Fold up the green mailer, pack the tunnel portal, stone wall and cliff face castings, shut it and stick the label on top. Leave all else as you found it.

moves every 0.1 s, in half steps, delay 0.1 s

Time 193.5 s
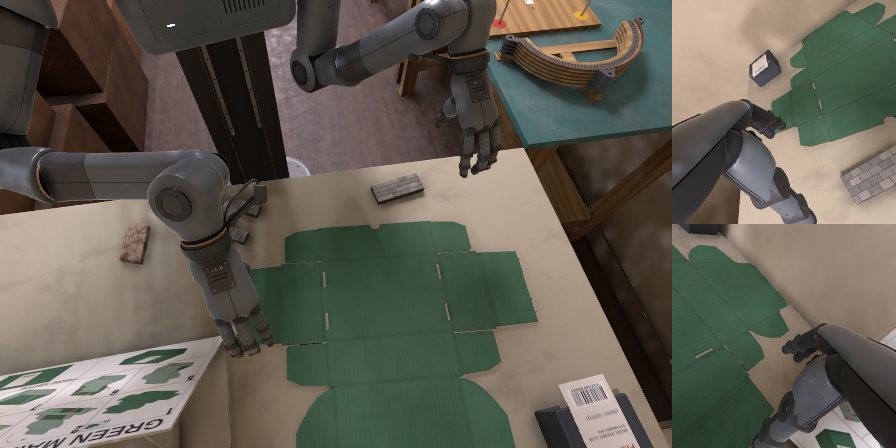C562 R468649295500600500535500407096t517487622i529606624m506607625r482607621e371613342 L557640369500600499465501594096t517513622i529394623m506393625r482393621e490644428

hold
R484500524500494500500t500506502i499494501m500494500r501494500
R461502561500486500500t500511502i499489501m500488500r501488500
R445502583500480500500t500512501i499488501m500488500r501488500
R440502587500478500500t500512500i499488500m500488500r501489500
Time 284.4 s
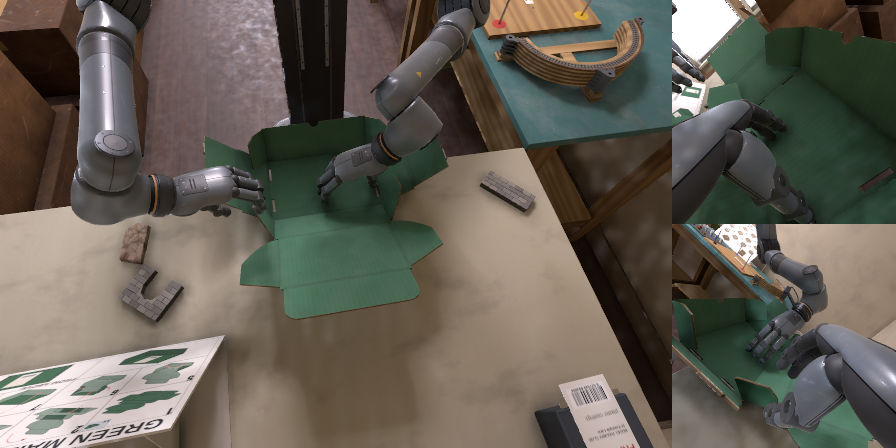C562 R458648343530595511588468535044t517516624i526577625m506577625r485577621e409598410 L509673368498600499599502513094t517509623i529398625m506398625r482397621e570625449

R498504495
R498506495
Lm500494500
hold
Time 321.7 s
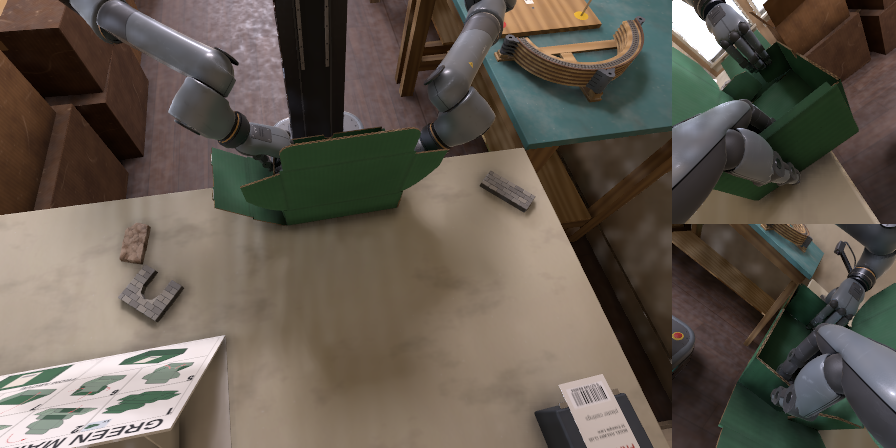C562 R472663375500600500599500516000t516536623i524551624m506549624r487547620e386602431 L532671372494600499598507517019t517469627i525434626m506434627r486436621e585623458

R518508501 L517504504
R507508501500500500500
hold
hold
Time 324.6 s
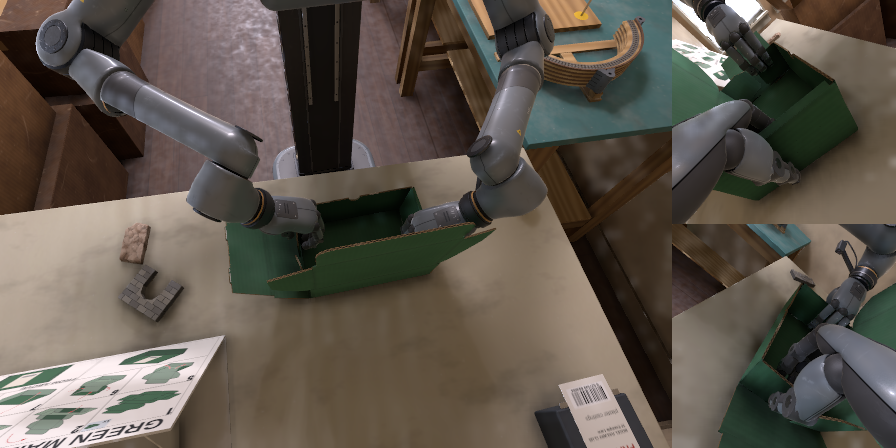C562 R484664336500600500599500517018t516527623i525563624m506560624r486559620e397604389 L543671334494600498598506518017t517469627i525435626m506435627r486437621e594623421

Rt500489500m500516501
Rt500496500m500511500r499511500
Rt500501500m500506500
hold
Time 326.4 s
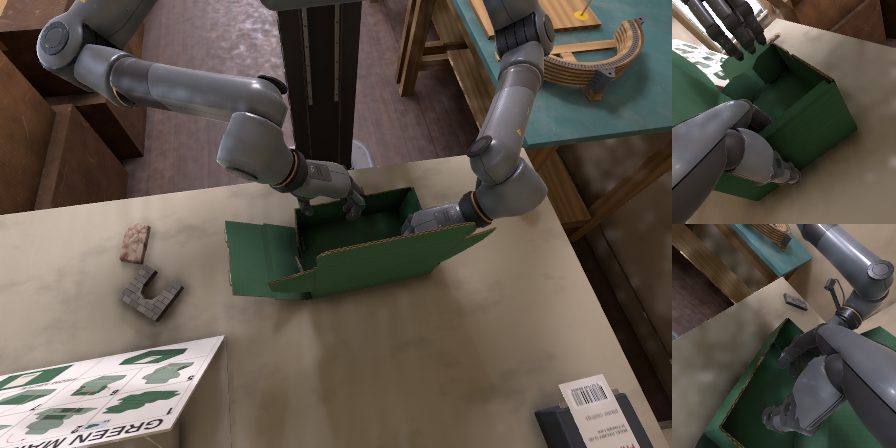C562 R501648342503600493597499526052t517513623i527580624m506581624r484581621e401603383 L543671334494600498598506518017t517469627i525435626m506435627r486437621e594623421

R600502539484486494500
R599506542484484494500
R597508543485484496500
R592508541485486496500
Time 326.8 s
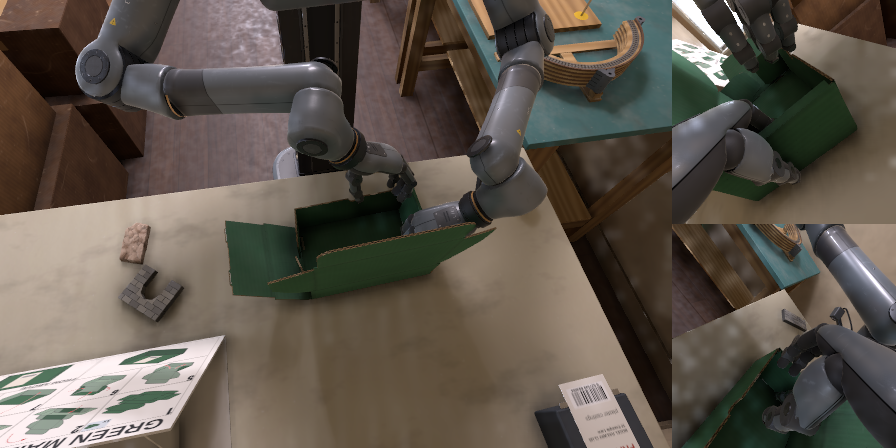C562 R524648351508598481593499536052t517513623i527580624m506581624r484581621e415609378 L543671334494600498598506518017t517469627i525435626m506435627r486437621e594623421

R571508532489490494500
R536504517494494496500
hold
hold
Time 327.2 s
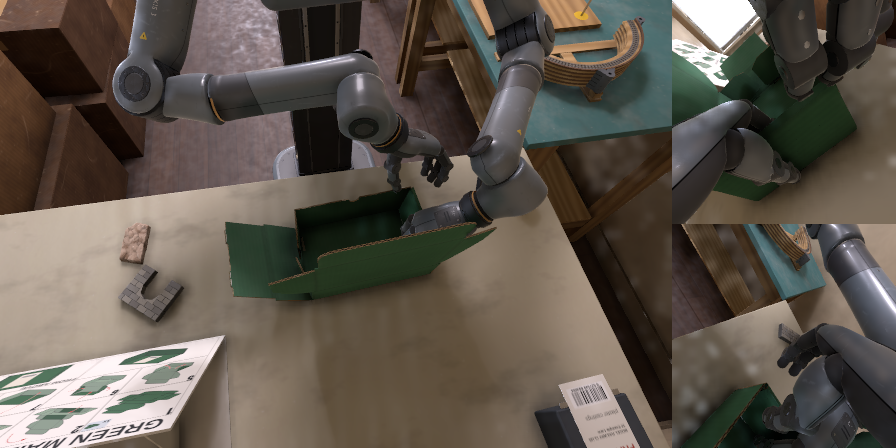C562 R539649357512596474590500544052t517513623i527580624m506581624r484581621e426613375 L544671334494600498598506518017t517468627i525435626m506435627r486437621e594623421

Lr500505499
Lt501487498i499506499m500507498r501506499
R499510498 Lm500508498
R498532490503494501500 Lm500508499
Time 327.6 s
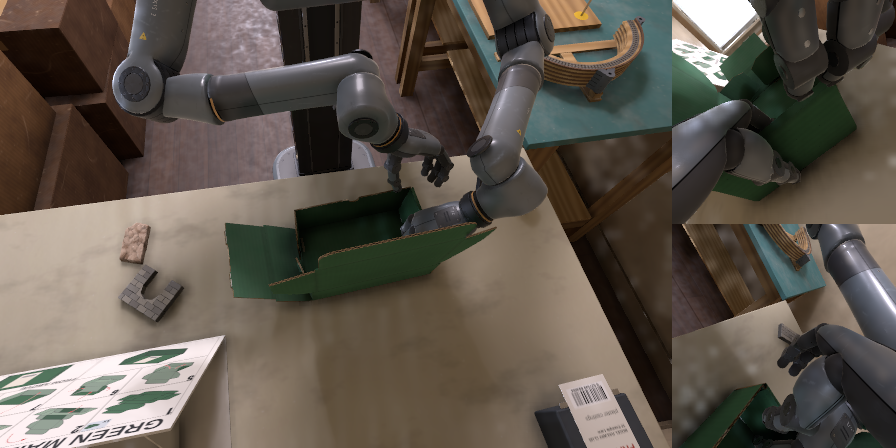C562 R539649357513596474590500544052t517513623i527580624m506581624r484581621e426613375 L543671334494600498598506518017t517468627i525435626m506436627r486438621e594623421

R497550484505492502500 Lt501487498
R501554478505494502500
R504554479505498502500
R504556485503500503500
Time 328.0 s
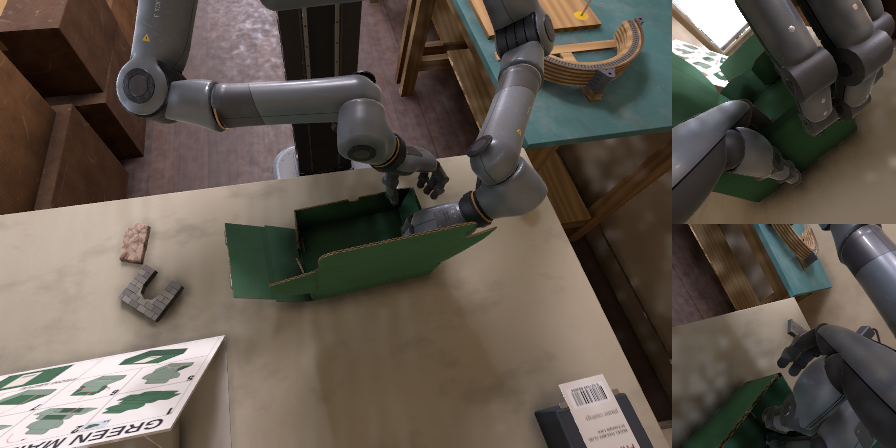C562 R539659354512597477588500548052t517513623i527580624m506581624r484581621e427614376 L543671334494600498598506518017t517469627i525436626m506437628r486439621e594623421

R502554490503500503500
R502542495
R501528497
R499514498502502499500
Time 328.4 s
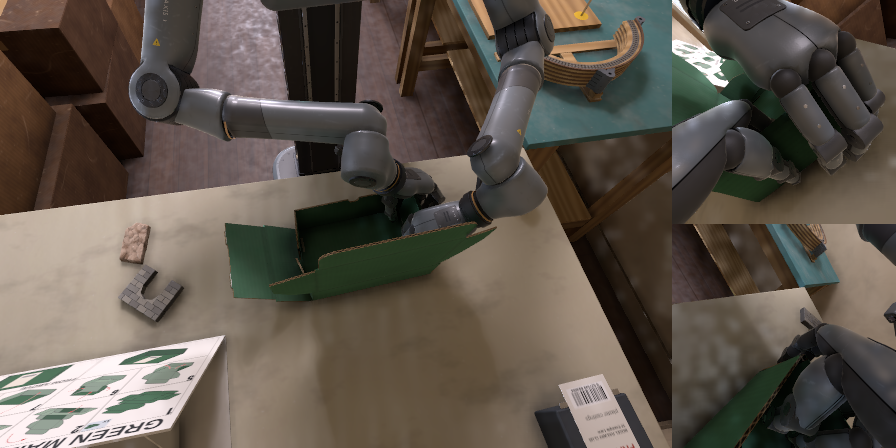C562 R539670352511597480588500548052t517513623i527580624m506581624r484581621e430616377 L543671334494600498598506518017t517469627i525436626m506437628r486438621e594623421

hold
R500498500500500500500
hold
hold
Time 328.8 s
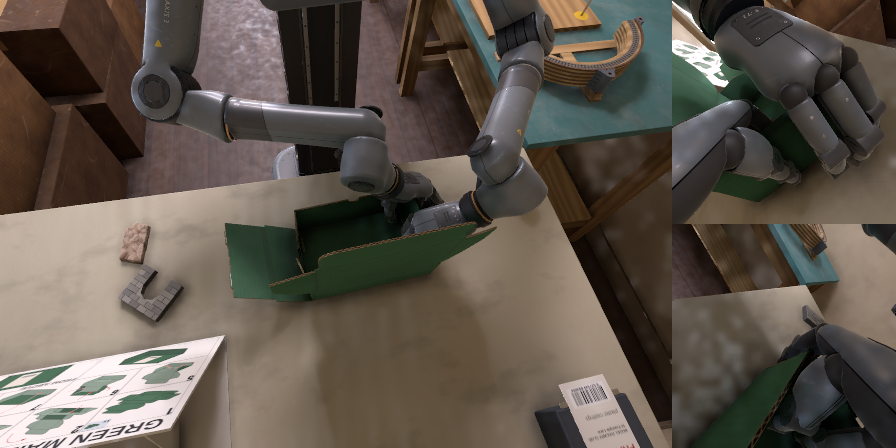C562 R539671352511597481588500547052t517513623i527580624m506581624r484581621e430617377 L543671334494600498598506518017t517469627i525436626m506437628r486439621e594623421

Rt500503500i500499500m500499500r500498500
Rt500506500i500495500m500495500r500495500
Rt500506500
Ri500495500m500495500r500495500
Rt500504500i500495500m500495500r500494500
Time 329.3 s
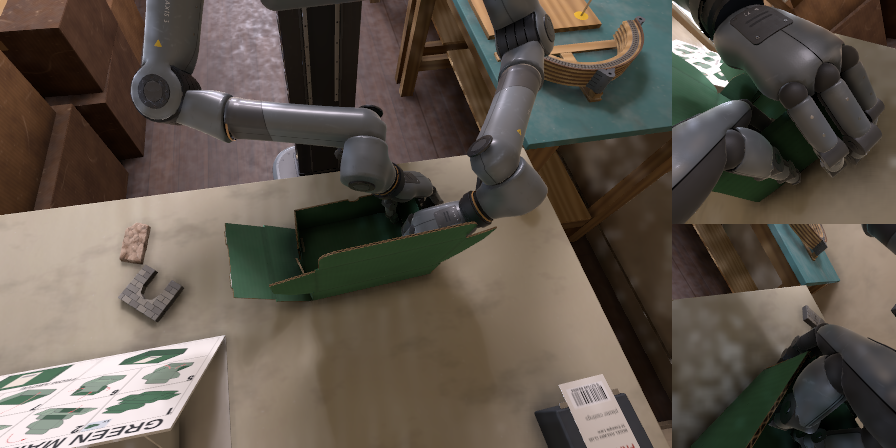C562 R539671352511597480588500547043t517517623i526577624m506577624r485577621e430617377 L543671334494600498598506518016t517469627i525436626m506437628r486439621e594623421

Rm500496500r500494500
Rt500503500i500496500m500496500r501494500
Rt500503500i500496500m500496500r501494500
Rt500503500i500496500m500496500r501494500
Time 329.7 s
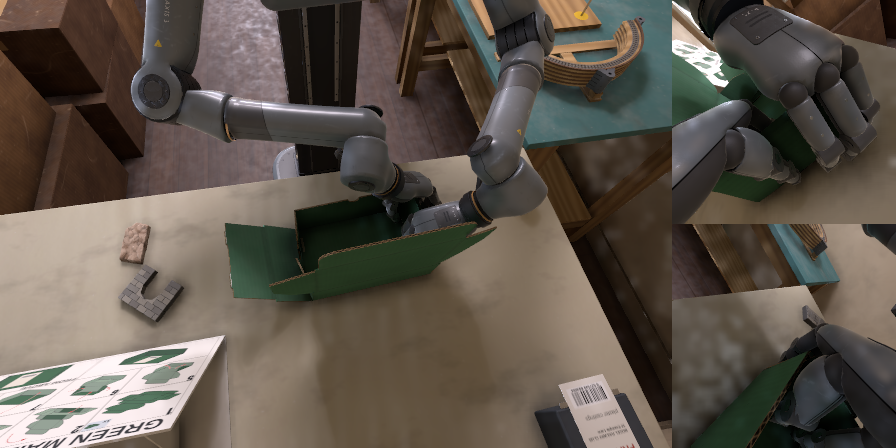C562 R539671352511597480588500547034t517521623i526572624m506572624r485570621e430617377 L543671334494600498598506518016t517469627i525436626m506437628r486439621e594623421

Rt500504500i500496500m500496500r501494500
Rt500504500i500496500m500496500r501494500
Rt500504500i500501500m500496500r501494500
Rt500504500m500496500r501494500
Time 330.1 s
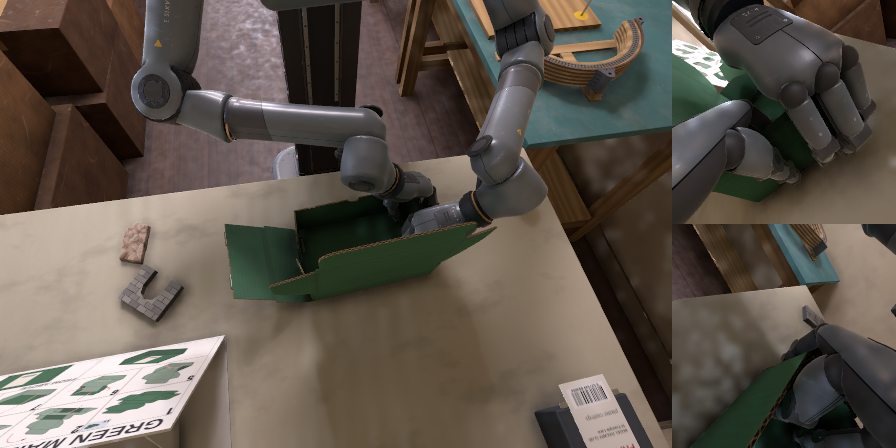C562 R539671352511597480588500547025t517525623i525567625m506567624r486562621e430617377 L543671334494600498598506518016t517469627i525435626m506437628r486439621e594623421

Rt500504500m500496500r501494499
Rt500504500m500496500r501494499
Rt500504500m500495500r500499499
Rt500503499i500498500m500499500r500504500
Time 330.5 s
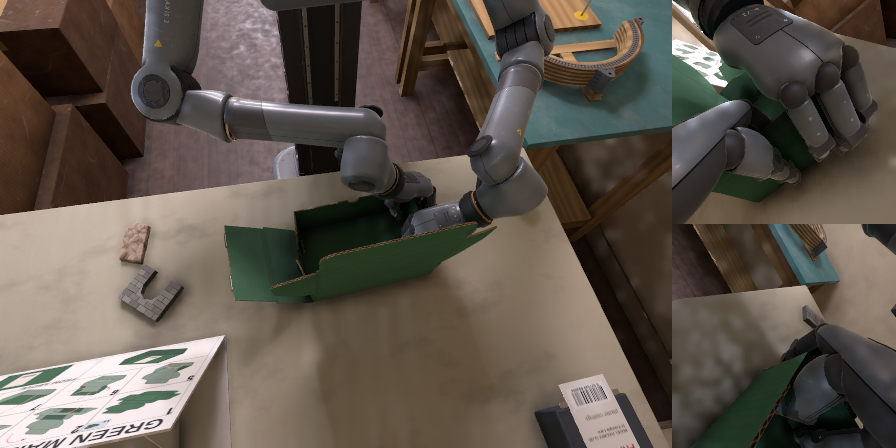C562 R539671352511597480588500547020t517529624i526569625m506562624r487557621e430617377 L543671334494600498598506518016t517469627i525435626m506437628r486439621e594623421

Rt502517495i499491498m500497498
Rt503529488i499484495m500493496r500503500
Rt504533485i499482494m500490495r500500499
Rt504529486m500490495r500498499
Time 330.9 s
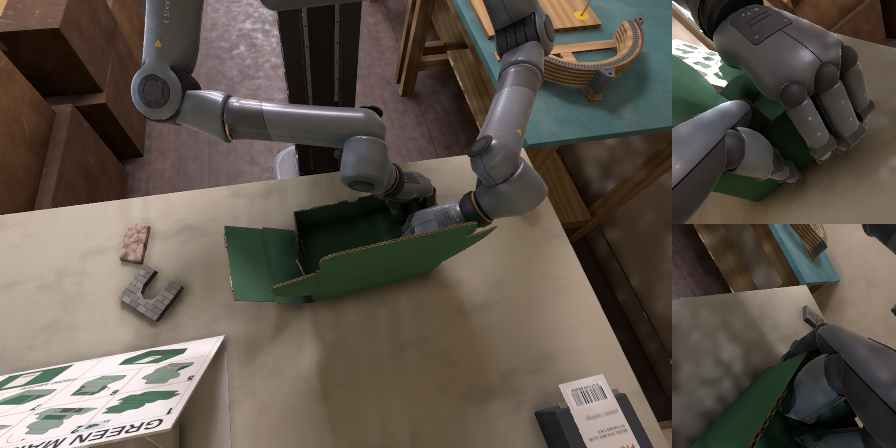C562 R539672352511597480588500547013t517534623i525566624m506561624r486560621e430617377 L544671334494600498598506518015t518468627i525436626m506438628r486440621e595623421

Rt504529486i499483494m500488495r500495498 Li500504499m500506498r500505499
Rt504529487i499483494r500496499 L498502501i500505500m500507499r500505499
Lr501506499
Li500505499m500507498r501506498
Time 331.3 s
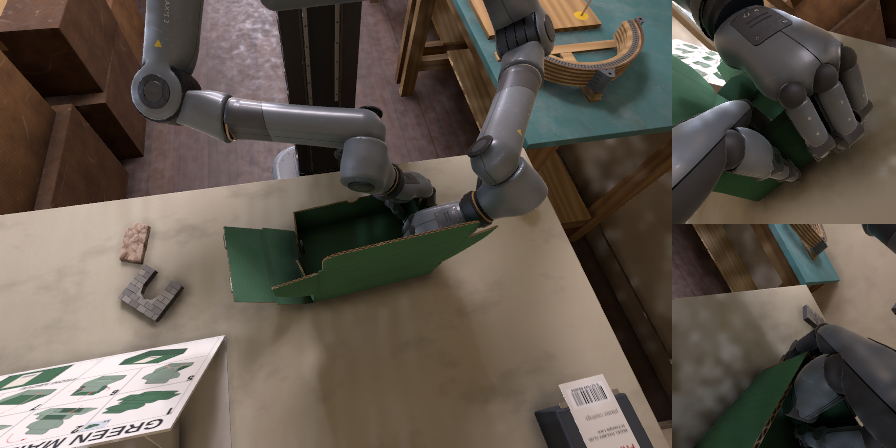C562 R539672352511597481588500547010t516535622i525564624m506560624r487557620e430617377 L544671334494600498598506518012t518467627i525438626m506439628r486441621e595623421

Li500505499m500507498r501506498
Lm500507498
hold
hold
hold
hold
hold
Rt505529486r500497499
hold
Rt505528487m500490496
Rt504521492i499489497m500492497r500499500
Rt503520492
hold
Rr500499500
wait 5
R500496500
hold
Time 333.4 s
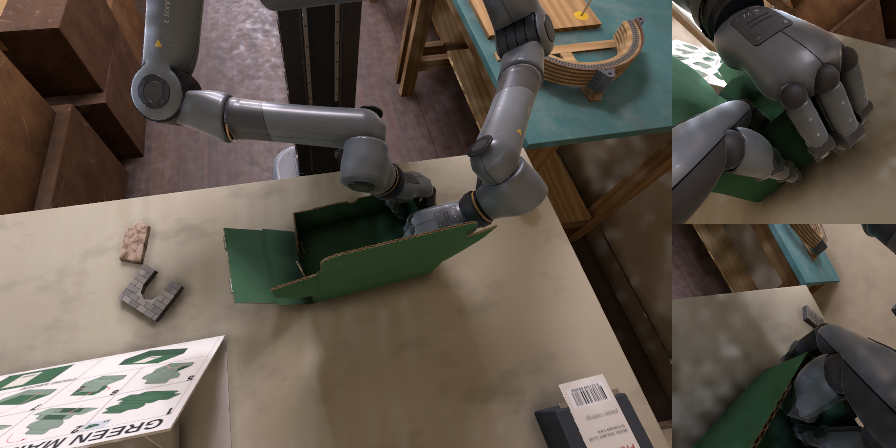C562 R539672352511597480588500547011t517535622i525564624m506560624r487557621e430617377 L543671334494600498598506518012t517468627i525439627m506441629r487443621e595623421

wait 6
Rt503518493i499491497m500493497r500500499
Rt501508498i500496499m500497499
Rt500499500i500501500m500501500r500500501
Rr500501501
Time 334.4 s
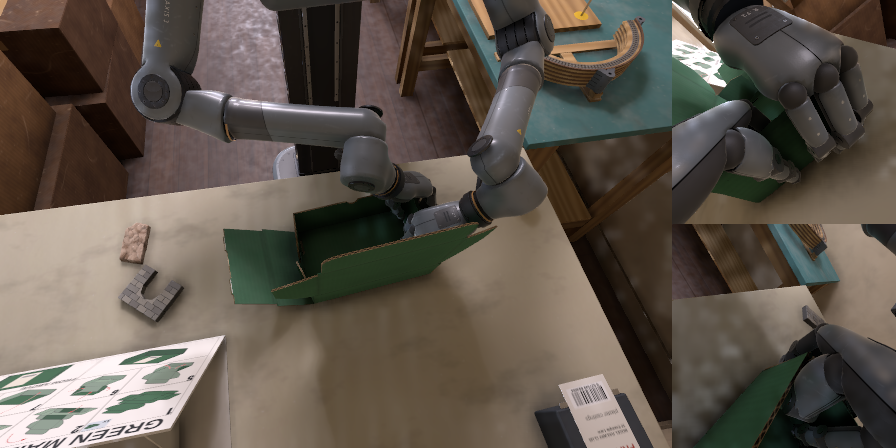C562 R539671352511597481588500547012t517534623i525564624m506560624r487557620e430617377 L543671334494600498598506518012t517468627i525439627m506441629r487443621e595623421

Rt500499500i500501500m500502500r500502500
Rt500499500i500502500m500502500r500503500
Rt500497500i500504500m500504500r500504500
Rt500488500i501510500m500510500r499513500
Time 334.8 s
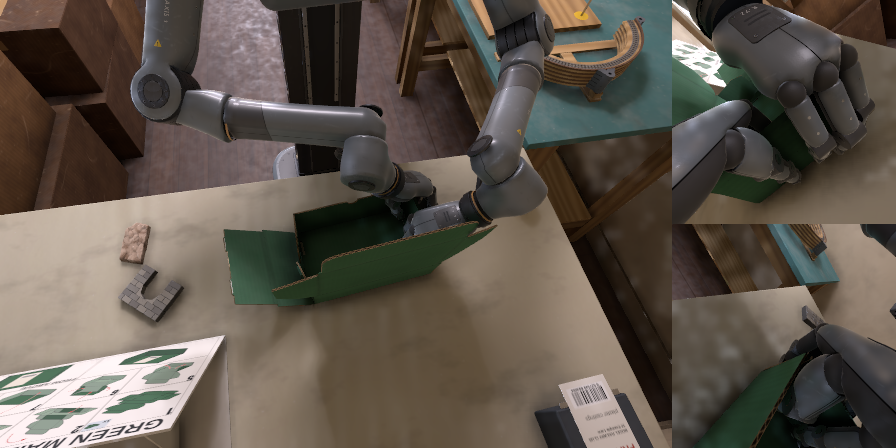C562 R539671352511597480588500547017t517531623i525567624m506563624r486559621e430617377 L543671334494600498598506518012t518469627i525439627m506441629r487443621e595623421

Rt500487500i501510500m500511500r499511500
Rt500491500i501506500r499511500
Ri500500501
hold
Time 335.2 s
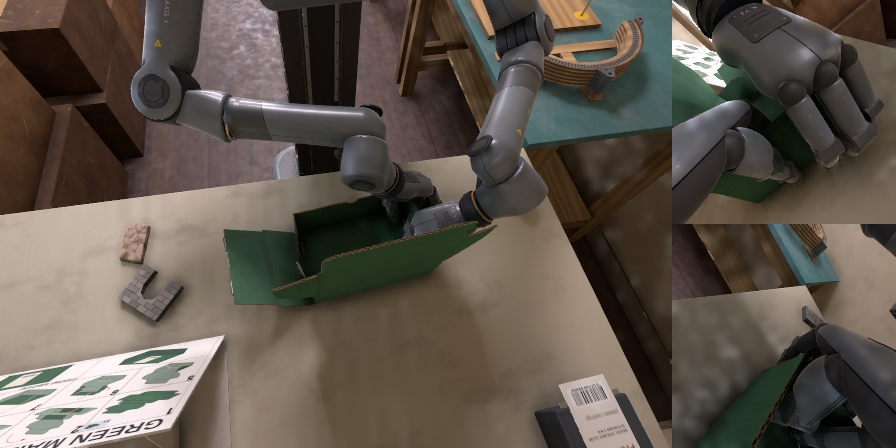C562 R539671352511597480588500547039t517519623i526576624m506574624r485573621e430617377 L543671334494600498598506518012t518469627i525439627m506441629r487443621e595623421

Ri500498500
Rr500501500
hold
R501494502
R501484502
R500462504497500499500
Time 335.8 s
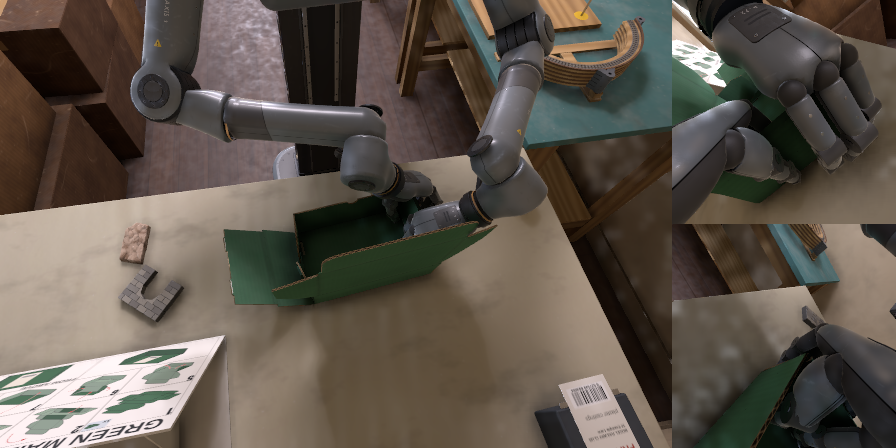C562 R539671352511597480588500547039t517519623i526574624m506574624r485575621e430617377 L543671334494600498598506518012t518469627i525439627m506441629r487443621e595623421

R498438510495500498500
R496428517494500496500
R493432525494500496500
R494442522495500498500
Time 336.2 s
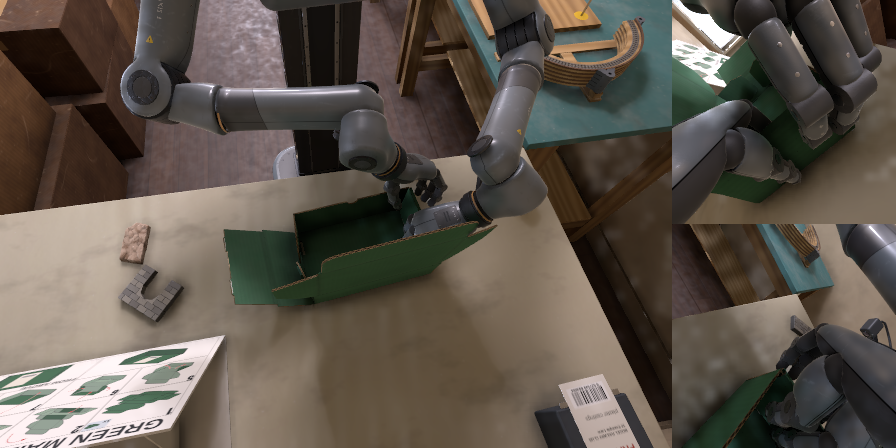C562 R539659354513597477588500547039t517519623i526574624m506574624r485575621e427614376 L543671334494600498598506518012t518469627i525439627m506441629r487443621e595623421

R496454517497502499500
R499472512499504498500
R499490507501508497500
R500500504503516497500
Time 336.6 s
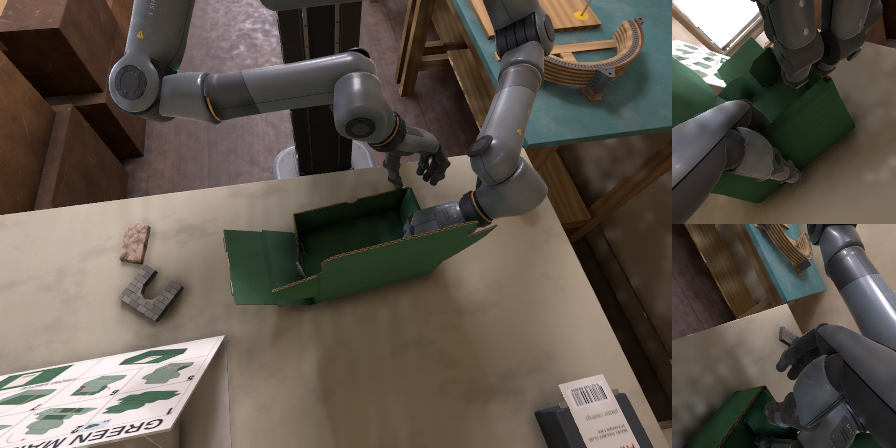C562 R538648358514596474589499546039t517519623i526574624m506574624r485575621e424612375 L543671334494600498598506518012t518469627i525439627m506441629r487443621e595623421

R499502503503520497500
R500502504505524496500
R502502504505530496500
R502504504504534494500
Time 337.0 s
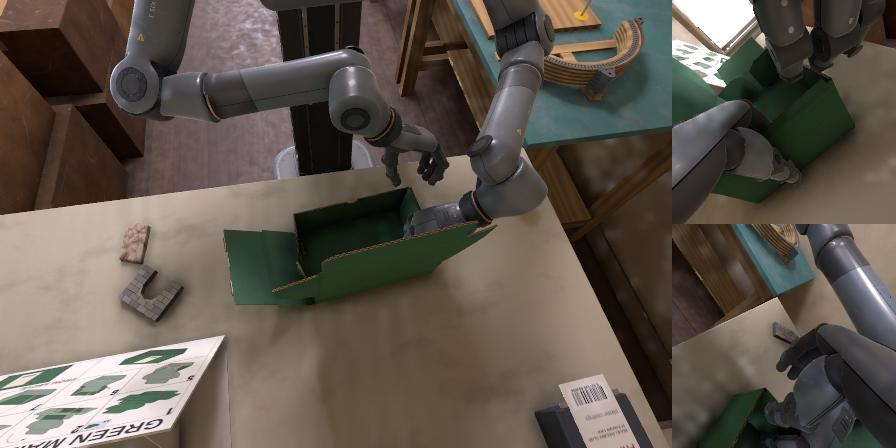C562 R537649359513596475595496532039t517519623i526574624m506574624r485575621e423616378 L543671334494600498598506518012t518469627i525439627m506441629r487443621e595623421

R502504504506536493500
R502502504506536493500
R501502502505536496500
R501504502505536496500
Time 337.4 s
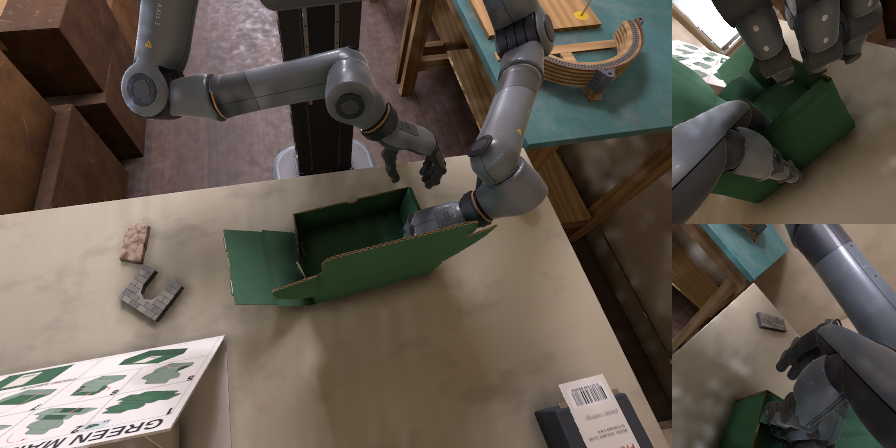C562 R538649360511597476599490506039t517519623i526574624m506574624r485575621e423622385 L543671334494600498598506518012t518469627i525439627m506441629r487443621e595623421

R501504502506536493500
R501502502506538493500
R501502502505538496500
R503502501505536496500
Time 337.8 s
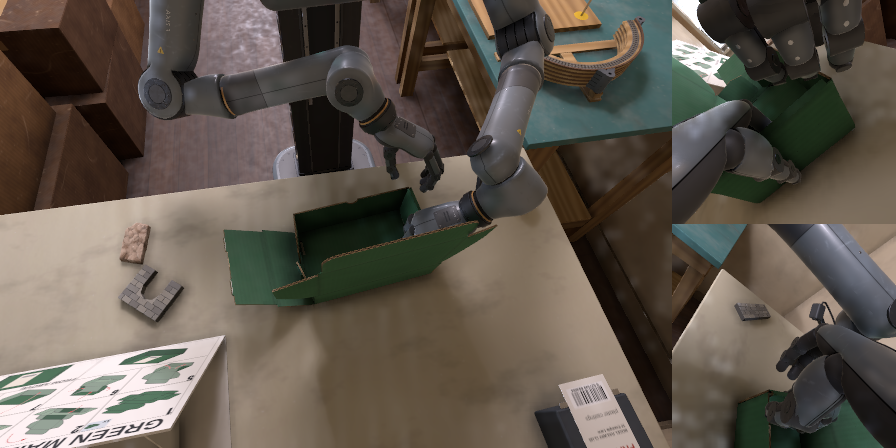C562 R538650360508597478596487477039t517519623i526574624m506574624r485575621e425629392 L543671334494600498598506518012t518469627i525439627m506441629r487443621e595623421

R503502501506536493500
R500504500506538493500
R500504500507538495500
R503502501507536495500
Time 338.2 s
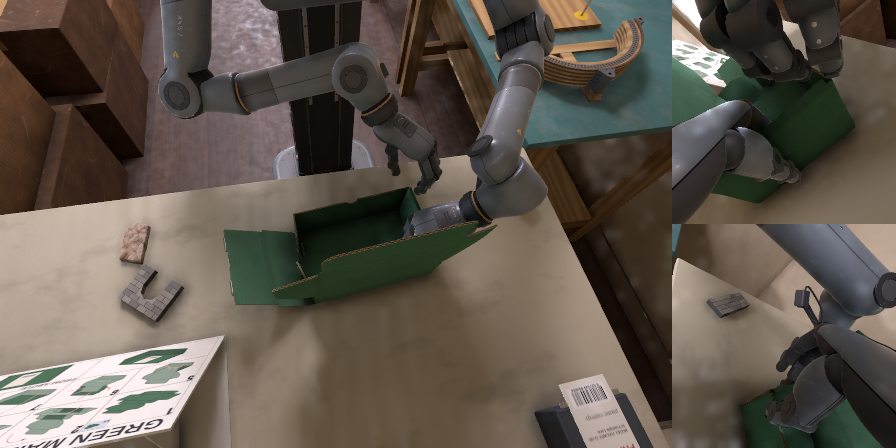C562 R538650360506598481583484447039t517519623i526574624m506574624r485575621e432637401 L543671334494600498598506518012t518469627i525439627m506441629r487443621e595623421

R503502501505536496500
R500504500505538496500
R500504500507538495500
R500504500507534495500
